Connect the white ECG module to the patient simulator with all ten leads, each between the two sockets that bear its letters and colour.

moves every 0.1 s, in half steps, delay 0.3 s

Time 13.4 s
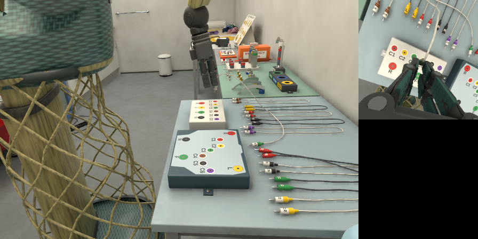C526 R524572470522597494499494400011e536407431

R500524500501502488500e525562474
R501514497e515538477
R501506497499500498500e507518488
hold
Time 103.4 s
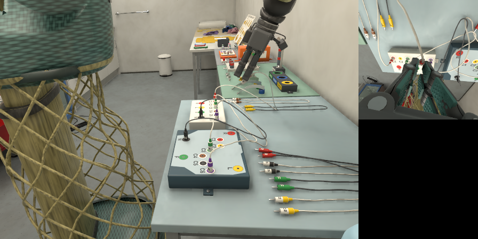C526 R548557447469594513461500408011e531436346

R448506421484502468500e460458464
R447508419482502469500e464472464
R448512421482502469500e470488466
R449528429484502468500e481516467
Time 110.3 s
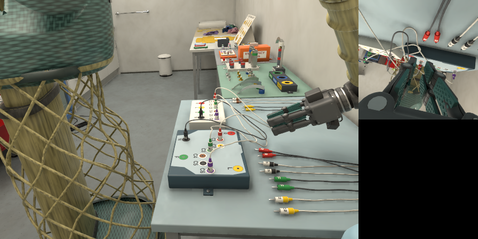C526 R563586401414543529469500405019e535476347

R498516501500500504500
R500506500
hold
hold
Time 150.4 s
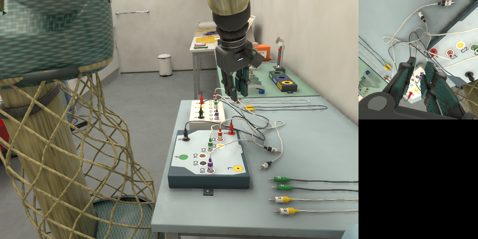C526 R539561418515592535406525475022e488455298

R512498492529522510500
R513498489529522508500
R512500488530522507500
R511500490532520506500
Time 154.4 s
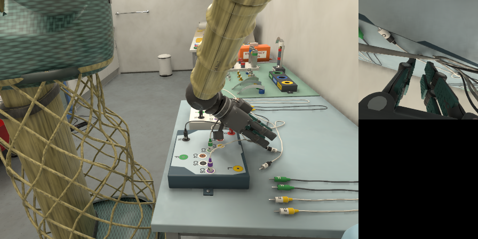C526 R556593404578563504496499600022e523463327

R521508497499504503500
R524518495
R519526497499502503500
R511522499
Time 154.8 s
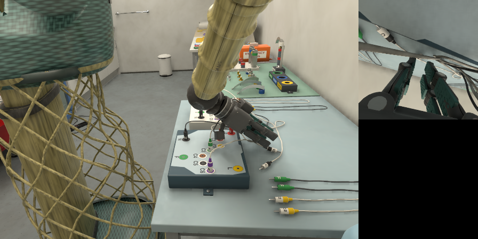C526 R558594404577564502498499600022e523463328

R502512499
hold
hold
hold
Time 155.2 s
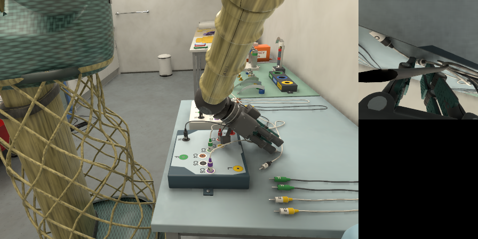C526 R561598403576565501499500600022e525465330

hold
R501500502500500500478
hold
hold
hold
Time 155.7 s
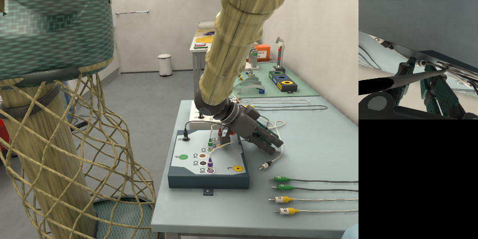C526 R561598403576565501499500600022e525465330

hold
hold
hold
hold
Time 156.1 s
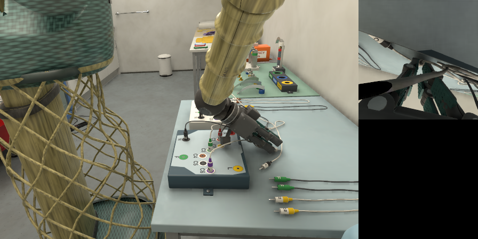C526 R561598404576565501499500600011e525465330

Re472526465
Re455540444
R497500499e460538455
Re464536464
Re462536463
Re464534468
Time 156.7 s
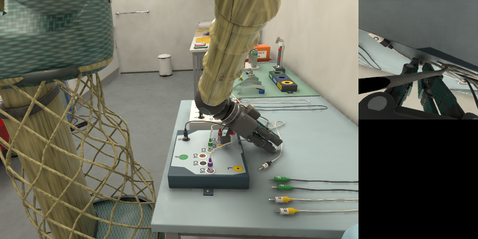C526 R561598403576565501499500600011e518471323

Re465532470
R498500501e467532474
R498488501e480508483
R499472503500498500500e493482490
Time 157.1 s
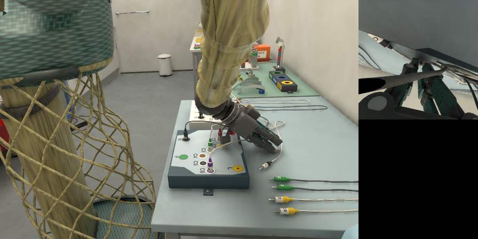C526 R561598404576565501499500600011e511479316

R501454502498492505500e487458482
R501442502495482509500
R501436502495476512500
R504436503493472512500
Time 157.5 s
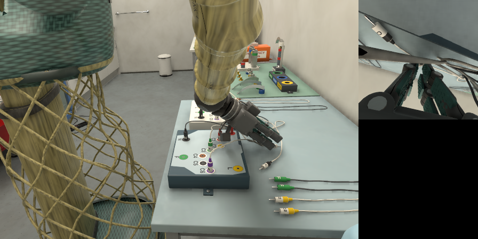C526 R561593404575566502496501600011e507476312

R503434505491472513500
R503434505489472514500
R501436506488472512500
R500440509488474512500
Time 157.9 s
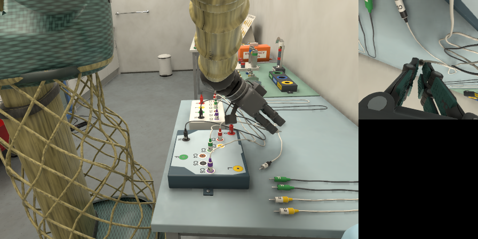C526 R562579404568572513476504597011e500462305

R499448512486474512500
R496454515483472511500
R494462519484472508500
R490468521484472508500
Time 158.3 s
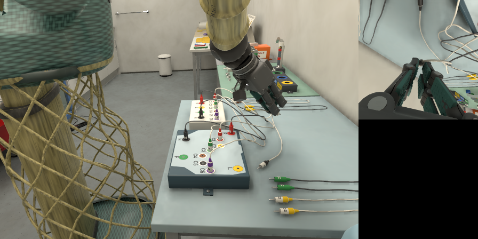C526 R562566406557580520456510589011e498446305

R487476524484472508500
R485482528481472507500
R482488531481470507500
R481494534478470506500
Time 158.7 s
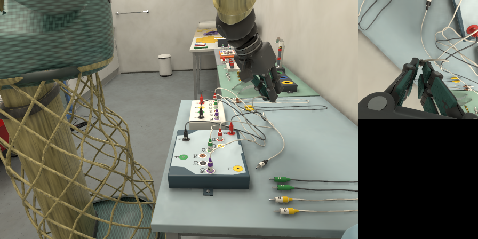C526 R559559410548585522437516576011e502430313

R479500535476472505500
R480502537473474504500
R479504535473474504500
R478504533473474504500
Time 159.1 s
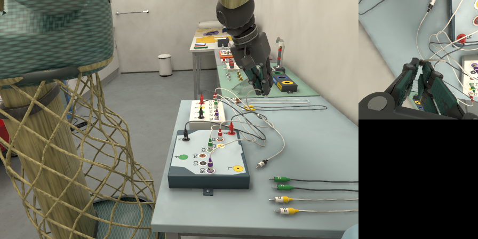C526 R555557417540590517421524557011e513414331

R477504531472474503500
R479504530471476501500
R478506533473476500500
R478506533473474500500
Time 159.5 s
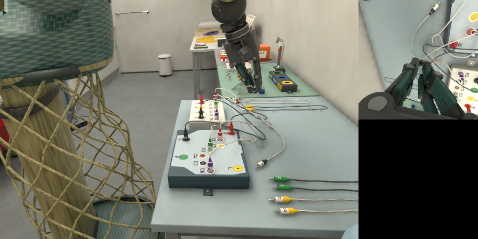C526 R551558425535593506411531534011e523403356

R477504529475472499500
R474504528475472499500
R474504528477472498500
R475504530479470497500
